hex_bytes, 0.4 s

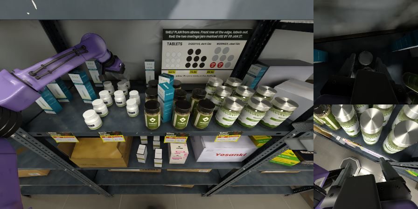R 394 253 170, -31 85 43, 82 0 58, 82. L -191 256 544, 19 83 52, 94 0 -33, 61. Base. Head 0 40. Camera 1553, 0 64 77, 100 0 0

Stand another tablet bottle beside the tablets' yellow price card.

8008008008008008002007A98049C180A76480E598800800800800800
